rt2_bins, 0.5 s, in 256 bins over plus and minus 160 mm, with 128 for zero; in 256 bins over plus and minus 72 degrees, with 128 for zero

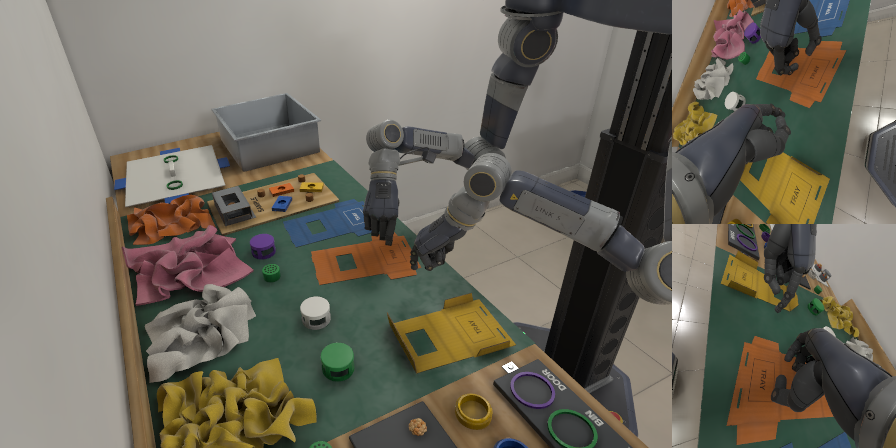R 469 -147 872, 1 4 -100, 54 84 4, 13, tips 18 27 106, 17 67 108, 6 44 74, -10 40 66, -21 39 60. L 446 28 898, -16 16 -97, -70 68 23, 0, tips 33 -78 95, 28 -109 121, 5 -40 64, -10 -37 59, -22 -38 54. Base. Camera 912 634 1523, -31 -77 -56, -91 41 -6

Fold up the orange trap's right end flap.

0 107 69 119 131 125 159 221 128 128 128 128 128 128 128 128 128 128 128 128 128 128 128 86 40 125 128 128 151 255 128 128 128 128 128 128 128 128 128 128 128 128 128 128 128 128 128 128
